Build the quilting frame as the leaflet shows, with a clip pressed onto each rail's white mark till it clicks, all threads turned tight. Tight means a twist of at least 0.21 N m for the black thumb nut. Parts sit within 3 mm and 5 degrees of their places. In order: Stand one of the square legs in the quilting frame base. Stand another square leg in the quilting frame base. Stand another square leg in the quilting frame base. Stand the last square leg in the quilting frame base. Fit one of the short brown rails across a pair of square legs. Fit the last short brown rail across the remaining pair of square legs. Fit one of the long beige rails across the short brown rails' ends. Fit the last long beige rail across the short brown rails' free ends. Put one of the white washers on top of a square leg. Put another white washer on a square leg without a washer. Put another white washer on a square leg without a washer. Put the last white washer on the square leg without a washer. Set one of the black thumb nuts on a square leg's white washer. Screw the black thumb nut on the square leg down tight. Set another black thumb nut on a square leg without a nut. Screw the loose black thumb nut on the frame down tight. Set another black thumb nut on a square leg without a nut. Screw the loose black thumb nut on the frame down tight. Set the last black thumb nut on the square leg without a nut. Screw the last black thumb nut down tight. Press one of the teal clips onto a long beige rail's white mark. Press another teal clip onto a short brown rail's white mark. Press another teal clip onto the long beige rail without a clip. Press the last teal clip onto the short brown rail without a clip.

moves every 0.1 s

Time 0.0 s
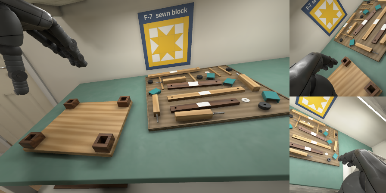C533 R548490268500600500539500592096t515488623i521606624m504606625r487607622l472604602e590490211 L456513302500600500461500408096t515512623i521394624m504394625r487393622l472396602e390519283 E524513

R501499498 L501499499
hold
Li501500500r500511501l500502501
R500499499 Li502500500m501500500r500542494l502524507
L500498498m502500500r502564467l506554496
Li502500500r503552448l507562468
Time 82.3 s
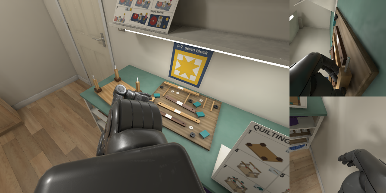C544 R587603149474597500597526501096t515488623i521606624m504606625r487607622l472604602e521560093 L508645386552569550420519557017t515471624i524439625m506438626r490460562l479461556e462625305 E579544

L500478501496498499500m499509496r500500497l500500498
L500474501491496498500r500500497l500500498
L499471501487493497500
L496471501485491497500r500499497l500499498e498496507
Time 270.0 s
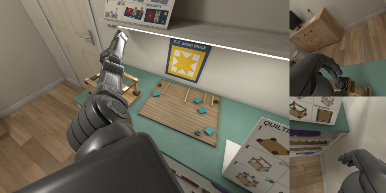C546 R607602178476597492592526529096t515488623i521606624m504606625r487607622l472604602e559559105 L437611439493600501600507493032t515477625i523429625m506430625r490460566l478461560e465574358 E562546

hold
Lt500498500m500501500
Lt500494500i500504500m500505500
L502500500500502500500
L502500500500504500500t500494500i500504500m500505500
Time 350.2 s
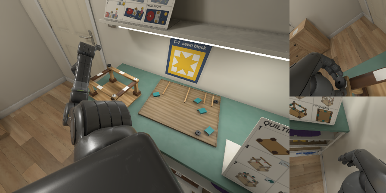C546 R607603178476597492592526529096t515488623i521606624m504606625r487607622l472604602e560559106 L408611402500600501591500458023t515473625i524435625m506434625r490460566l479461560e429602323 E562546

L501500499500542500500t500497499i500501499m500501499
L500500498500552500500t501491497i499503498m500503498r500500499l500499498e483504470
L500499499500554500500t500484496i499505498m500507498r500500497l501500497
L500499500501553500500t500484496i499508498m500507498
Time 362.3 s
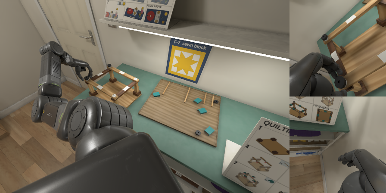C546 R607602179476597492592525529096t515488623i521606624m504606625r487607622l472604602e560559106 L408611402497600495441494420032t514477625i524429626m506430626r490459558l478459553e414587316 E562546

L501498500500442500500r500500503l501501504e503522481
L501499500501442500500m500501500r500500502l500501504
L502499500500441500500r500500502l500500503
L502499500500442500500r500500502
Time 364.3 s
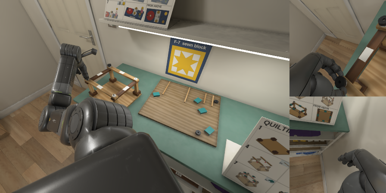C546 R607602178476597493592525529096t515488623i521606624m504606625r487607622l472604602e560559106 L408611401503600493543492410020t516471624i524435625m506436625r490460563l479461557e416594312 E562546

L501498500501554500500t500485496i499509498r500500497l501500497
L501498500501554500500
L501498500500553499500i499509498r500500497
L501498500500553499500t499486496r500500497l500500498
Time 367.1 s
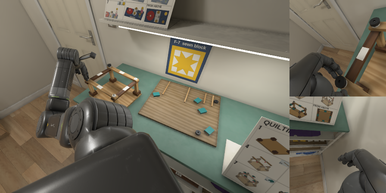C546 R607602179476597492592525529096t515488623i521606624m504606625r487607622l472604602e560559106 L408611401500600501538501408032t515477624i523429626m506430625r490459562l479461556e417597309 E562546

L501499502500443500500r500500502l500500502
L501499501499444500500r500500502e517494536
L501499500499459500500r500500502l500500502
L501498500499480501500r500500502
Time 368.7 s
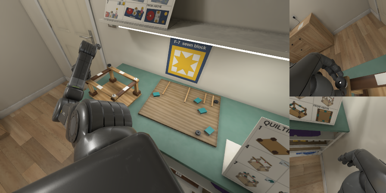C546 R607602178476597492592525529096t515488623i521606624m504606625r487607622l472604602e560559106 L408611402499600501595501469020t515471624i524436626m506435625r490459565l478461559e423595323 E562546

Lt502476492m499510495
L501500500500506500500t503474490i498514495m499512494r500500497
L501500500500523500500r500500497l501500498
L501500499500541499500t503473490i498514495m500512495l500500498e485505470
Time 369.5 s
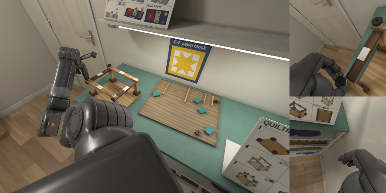C546 R607603179476597493592525529096t515488623i521606624m504606625r487607622l472604602e560559106 L408611402500600500542500409018t516469624i524436625m506436625r490459559l479460553e416597309 E562546

L501500500501551499500r500499498
L500500500501551499500r499499498l500499499
L500500501501552500500
L500500501500552500500
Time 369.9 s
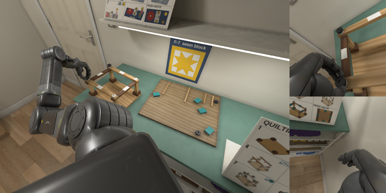C546 R607603179476597493592526529096t515488623i521606624m504606625r487607622l472604602e560559106 L408611402500600500464500407018t516469624i524436625m507436625r490458557l478459552e413591310 E562546

L500500501500551500500
L500500501500549500500
L501499501501542500500
L501499501500534500500
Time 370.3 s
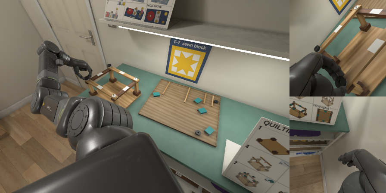C546 R607602179476597492592526529096t515488623i521606624m504606625r487607622l472604602e560559106 L408611402501600500416501446018t516469624i524436625m507436625r490458556l478459552e414580322 E562546

L501499501500529500500
L501500501500525501500
L501500501500523501500
L502499501500518501500
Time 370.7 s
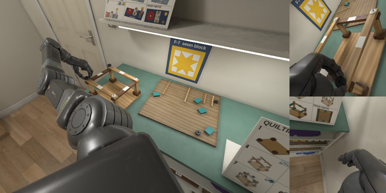C546 R607602179476597493592525529096t515488623i521606624m504606625r487607622l472604602e560559106 L408611402501600500403501475018t517469624i524436625m507436625r490458556l478459552e419569334 E562546

L502499500500511501500
hold
Lt501466485r500499499l500499499
hold
Lt501469487i497517494m499514494
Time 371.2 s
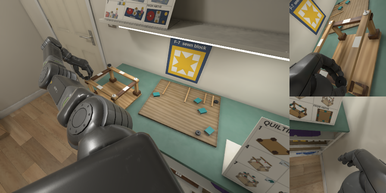C546 R607602178476597492592525529096t515488623i521606624m504606625r487607622l472604602e560559106 L408611402501600500401500484018t517469624i524436625m507436625r490458556l478458551e421566337 E562546

L501500500500493500500t500485496i499508498m499507498
L501500500500483500500t500501500i500499500m500500501r500501501l500501501
L501499499500477500500m500499500
L501500499500475500500t501501500i500498500m500498500
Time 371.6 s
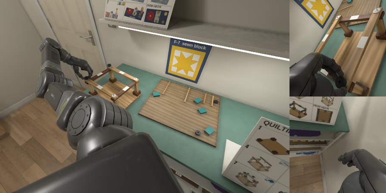C546 R607603179476597492592526529096t515488623i521606624m504606625r487607622l472604602e560559106 L408611402500600499405500470021t516472624i525435625m506435626r490458556l478458551e417572331 E562546

L501500499500466500500t501501500i500498500m500498499
L502500499500455500500t501503500i500496500m500497500e494543460
L502499498501446500500t500505500i499495500m500495500r500501502l500500502
L503498498501443500500t499504500i499497500m500497500r500501506l501502505e503539465
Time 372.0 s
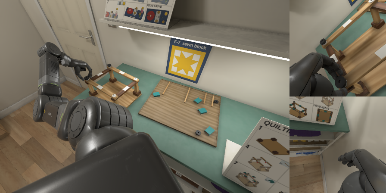C546 R607602178476597492592525529096t515488623i521606624m504606625r487607622l472604602e560559105 L408611402500600500441500420029t517475624i525430626m506431625r490459557l477459552e414587316 E562546

L503498499500444500500l501501503
L503498500500445500500i500501500l502502504
L503499500500444500500t499500500i500501500r500500502l501501503
L502499501501445500500r500500502
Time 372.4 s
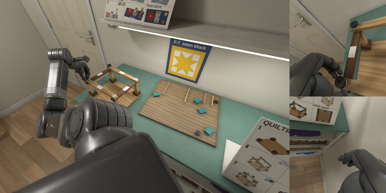C546 R607603179476597492592526529096t515488623i521606624m504606625r487607622l472604602e560559106 L408611401500600500514500401032t516477624i524430626m506430625r490460563l479461557e416597308 E562546

L502499501501459500500r500500502l500500502
L501498501501480500500r500500502
Lr500500502
L500499500499499500500l500500501
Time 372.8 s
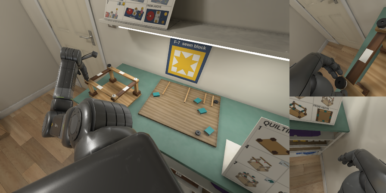C546 R607603178476597492592526529096t515488623i521606624m504606625r487607622l472604602e560559106 L408611402500600502549501413032t515477624i524430626m506430625r490460565l479461559e418599310 E562546

hold
hold
Lt500496500i500505500m500503500
Lt500495500i500506500m500504500
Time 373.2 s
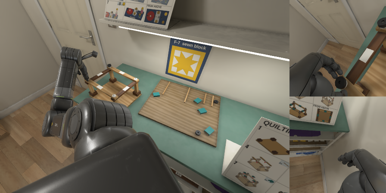C546 R607603179476597493592525529096t515488623i521606624m504606625r487607622l472604602e560559106 L408611402500600501549500413032t515477624i524430626m506430625r490460566l478461560e418599310 E562546

Lt500495500i500506500m500504500
Lt500495500i500506500m500504500
Lt499500500i499501500m500504501
Lt500498499i499503499m500501500
Lt501483495i498510497m499506497r500500498l501499498
Lt503469489i498517495m499512494r500500497
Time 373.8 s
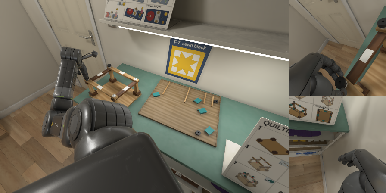C546 R607603179476597492592525529096t515488623i521606624m504606625r487607622l472604602e560559106 L408611402500600501549500413022t515472624i524436626m506435625r490460566l479461559e418599310 E562546

L501500499500505500500t504467487i498518494m499514494l501500497
L501500499500519500500m500514494r500500497l501500497
L500499499500530500500t503468487i496518494m500515494r500500497
L499499500500529500500t503466485i495519492m500516493l500500498
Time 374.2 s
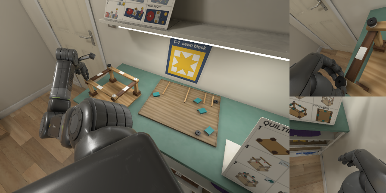C546 R607603179476597493592526529096t515488623i521606624m504606625r487607622l472604602e560559106 L408611401500600500529500404018t516470624i525437626m506436625r490460562l479461556e417598309 E562546

L500499501500522500500t503465484i495521492m499517493r500500497l500500498
Lt502465484i496522491l500500498
L501499500501504500500t500465484m500515493r500499497l500499498
Lt499469487i498520493m501512495r500499497l500499498
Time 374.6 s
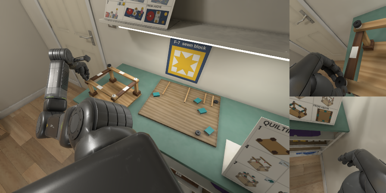C546 R607603179476597493592526529096t515488623i521606624m504606625r487607622l472604602e560559106 L408611402501600501509501400018t518470624i523436626m504438624r490460559l479460553e416597308 E562546

Lt497475490i499517494m501509496l500499498
Lt497473489m501510495r500499498
L501500500499508500500t498468487i497519493m500512494l500499499
L501500500499518500500t499465484i496521492m500515493r500499499
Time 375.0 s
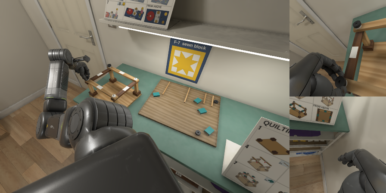C546 R607603179476597492592526529096t515488623i521606624m504606625r487607622l472604602e560559106 L408611402501600501509501400018t517470624i525437626m506437625r490459557l478459551e415596308 E562546

L500499501500525500500t500465484r499498499
L500499501500527500500
L500499501500520500500
L501499500500510500500
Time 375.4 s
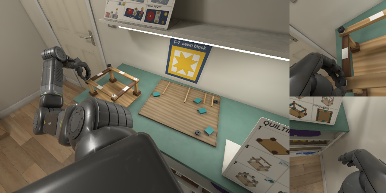C546 R607603179476597493592526529096t515488623i521606624m504606625r487607622l472604602e560559106 L408611402501600500475500403018t516470624i525437626m505437625r490457556l478458551e414593310 E562546

hold
hold
L501499501500505501500
L501499501500511501500
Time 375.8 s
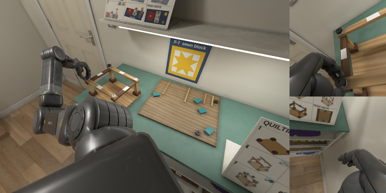C546 R607603179476597493592526529096t515488623i521606624m504606625r487607622l472604602e560559106 L408611402501600500471500404018t516470624i525437626m506437625r490457556l478458551e414592311 E562546

L500499501500515500500
L501499501500515500500
L501499501500510500500
hold
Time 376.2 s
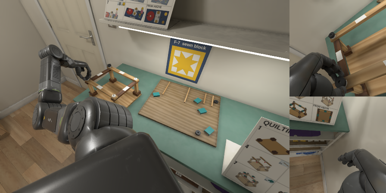C546 R607603179476597493592525529096t515488623i521606624m504606625r487607622l472604602e560559106 L408611402501600500452500412018t516470624i525437626m506437625r490457556l478458551e414590313 E562546

hold
L501499500500506500500
L501499501500512500500
L501500501500515500500
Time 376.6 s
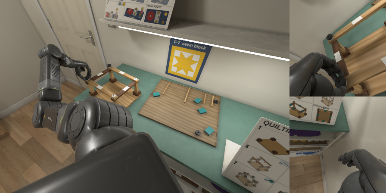C546 R607603179476597493592526529096t515488623i521606624m504606625r487607622l472604602e560559106 L408611402501600500445500416018t516470624i525437626m506437625r490457556l478458551e414588315 E562546

L501499501500514500500
L501499501500509500500
hold
hold
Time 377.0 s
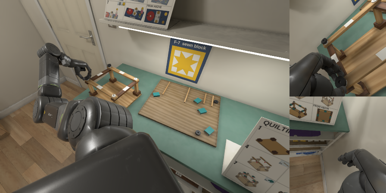C546 R607603179476597493592526529096t515488623i521606624m504606625r487607622l472604602e560559106 L408611402501600500435501424018t516470624i525437626m505437625r490457556l478458551e414586318 E562546

L501499500500506500500
L501499501500512500500
L501500501500515500500t499465484i495521491
L502499501500515501500
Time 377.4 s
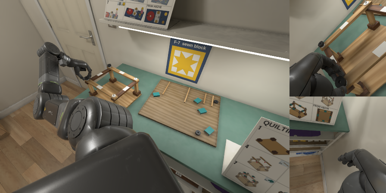C546 R607603179476597493592525529096t515488623i521606624m504606625r487607622l472604602e560559106 L408611402501600500426501433018t517470624i525437626m505437624r490457556l478458551e414583321 E562546

L502499501500510501500
L501499501
hold
hold
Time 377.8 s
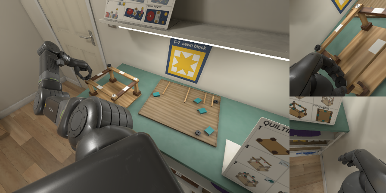C546 R607603179476597493592526529096t515488623i521606624m504606625r487607622l472604602e560559106 L408611402501600500421500439018t517470624i524437626m505437624r490457556l478458551e415582322 E562546

L501499500500506500500
L501499501500512500500
L501499501500515500500
L502499501500514500500t497465484
